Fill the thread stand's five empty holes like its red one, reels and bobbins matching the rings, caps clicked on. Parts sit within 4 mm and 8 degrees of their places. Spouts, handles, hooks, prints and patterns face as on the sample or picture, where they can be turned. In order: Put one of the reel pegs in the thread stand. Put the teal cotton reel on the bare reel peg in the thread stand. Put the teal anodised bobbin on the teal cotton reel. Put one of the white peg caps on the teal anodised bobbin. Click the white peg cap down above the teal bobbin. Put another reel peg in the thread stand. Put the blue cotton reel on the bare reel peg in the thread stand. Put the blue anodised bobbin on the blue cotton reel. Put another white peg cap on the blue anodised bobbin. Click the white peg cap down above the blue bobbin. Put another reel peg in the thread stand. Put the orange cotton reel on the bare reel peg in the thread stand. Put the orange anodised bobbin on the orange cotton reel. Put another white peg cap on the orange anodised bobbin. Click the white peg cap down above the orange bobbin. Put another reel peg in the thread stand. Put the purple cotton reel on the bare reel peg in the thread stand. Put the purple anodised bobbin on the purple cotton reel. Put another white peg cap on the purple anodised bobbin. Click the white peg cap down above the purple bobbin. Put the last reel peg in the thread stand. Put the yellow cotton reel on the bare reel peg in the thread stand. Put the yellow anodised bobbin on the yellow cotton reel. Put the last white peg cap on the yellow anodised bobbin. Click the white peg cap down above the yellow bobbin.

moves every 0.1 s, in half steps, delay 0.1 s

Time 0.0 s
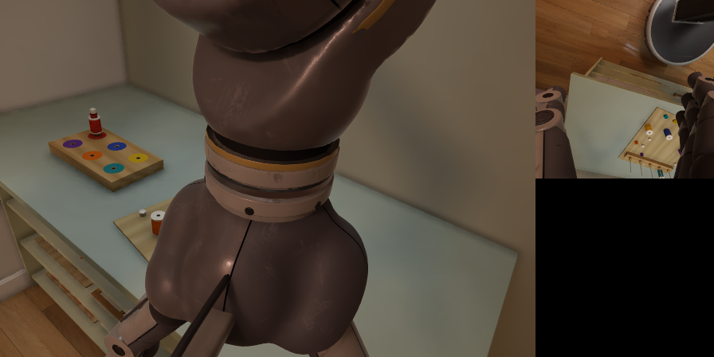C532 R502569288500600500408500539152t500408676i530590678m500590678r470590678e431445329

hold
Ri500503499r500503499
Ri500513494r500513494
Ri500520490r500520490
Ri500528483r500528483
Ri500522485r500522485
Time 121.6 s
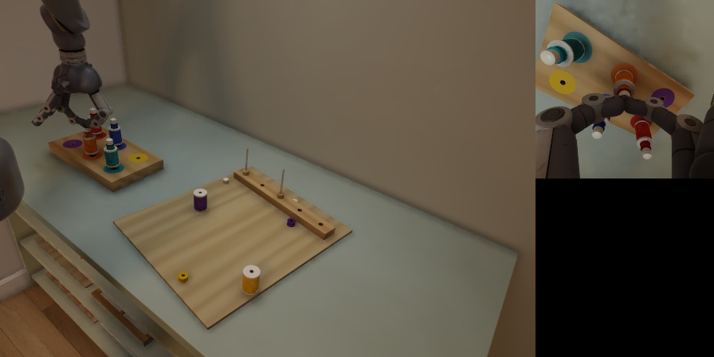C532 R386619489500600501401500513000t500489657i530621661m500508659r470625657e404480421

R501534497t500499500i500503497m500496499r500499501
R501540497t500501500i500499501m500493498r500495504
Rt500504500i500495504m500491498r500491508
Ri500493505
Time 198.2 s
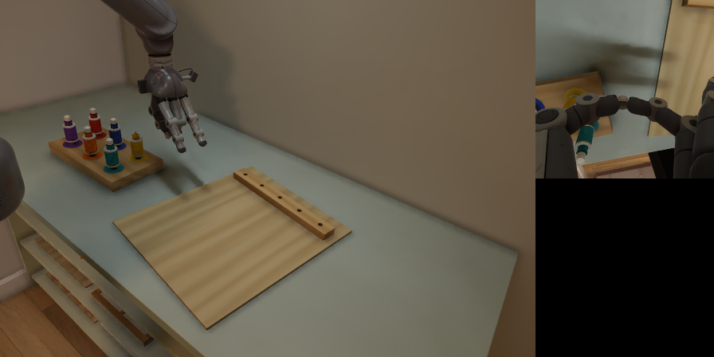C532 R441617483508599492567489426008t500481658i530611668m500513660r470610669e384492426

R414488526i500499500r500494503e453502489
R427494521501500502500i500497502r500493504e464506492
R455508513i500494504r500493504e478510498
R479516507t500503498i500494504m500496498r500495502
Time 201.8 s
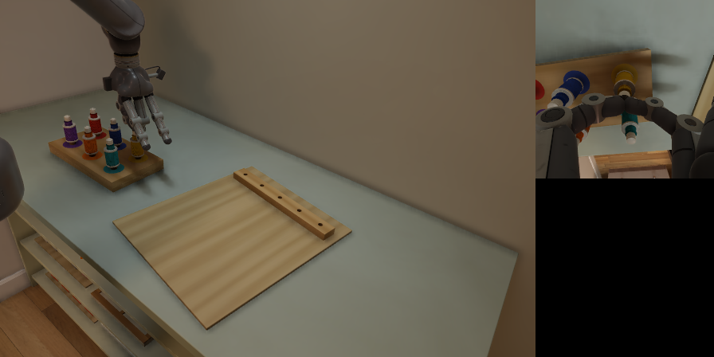C532 R418619490500600501568500426000t500488657i530621660m500508659r470622659e376490424

R498534496i500493505r500494504
R498538496i500492506r500495504
R498538496i500492506r500496503
Ri500492505
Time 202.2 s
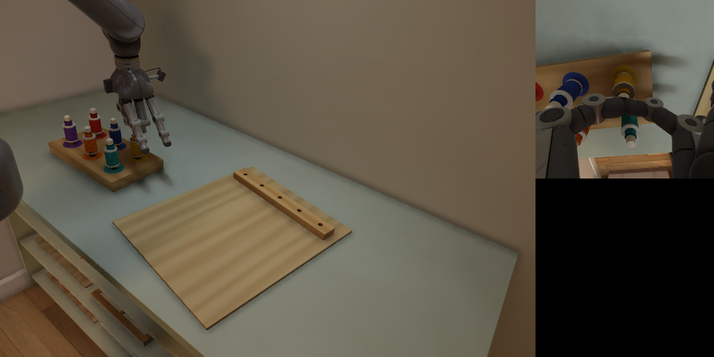C532 R419621490501600501568501426000t500489654i530613666m500507657r470610669e376491424

Ri500495503r500499500
hold
R496530497i500498501
R496500497t500499502i500503498m500498501r500505497
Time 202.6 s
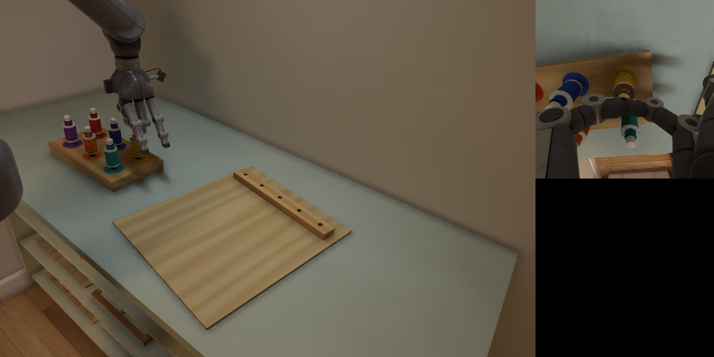C532 R419621490500600501568501426000t500489654i530606671m500507656r470608670e376491424

R496462497t500488504i500512491m500511503r500512492
R493424499498500501500t500482502i500518486m500520502r500513490
R485398497t500483502i500514489m500519502r500507494
R465402498t500489500i500509493r500505496
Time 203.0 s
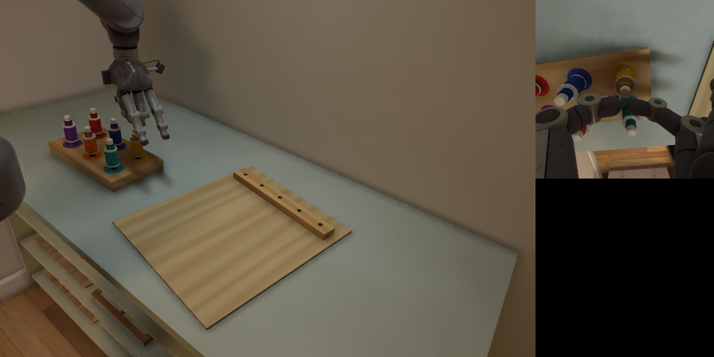C532 R418612490500600500567500426012t500480657i530616664m500516659r470617664e375486421

R445414500t500495500r500505496
R440426498497500499500m500502500
R449436498r500505496
R463456499
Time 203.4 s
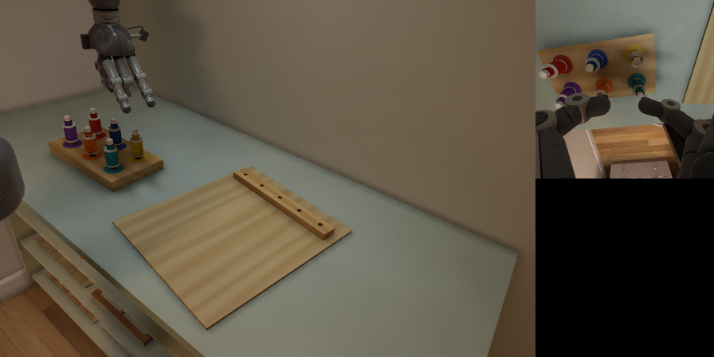C532 R406591489500600500567500426034t500470657i530625657m500528660r470622660e368473410

R478474501498500501500
R488488499
hold
hold
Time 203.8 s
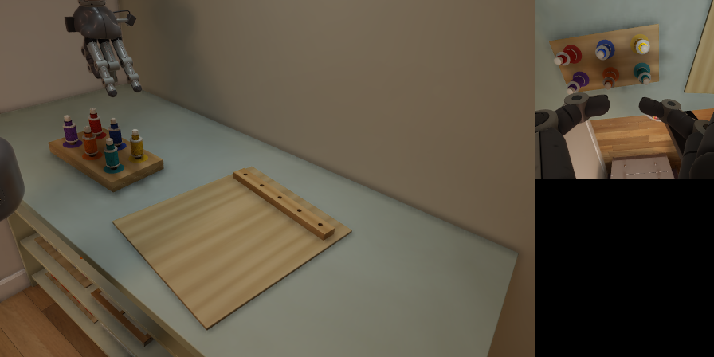C532 R402586489500600499567499426035t500469658i530625657m500528660r470624657e367472409

hold
hold
hold
hold
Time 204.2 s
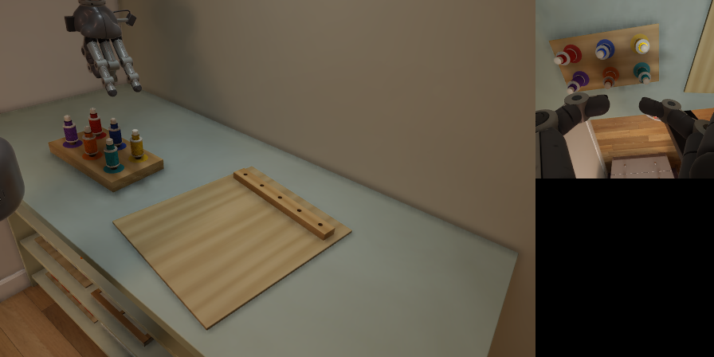C532 R402586489500600499567499426035t500469658i530625657m500528660r470624657e367472409

hold
hold
hold
hold
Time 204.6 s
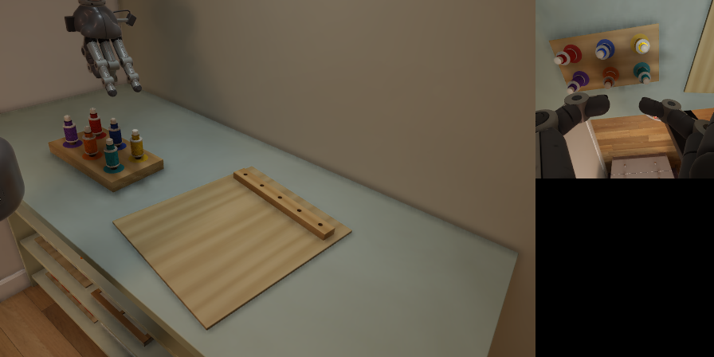C532 R402586489500600499567499426035t500469658i530625657m500528660r470624657e367472409

hold
hold
hold
hold
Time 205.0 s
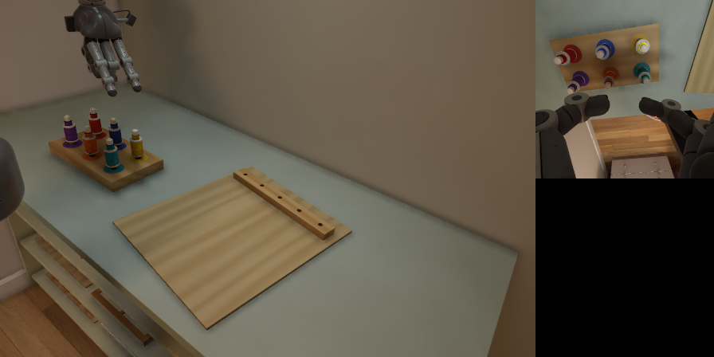C532 R402586489500600499567499426035t500469658i530625657m500528660r470624657e367472409

done
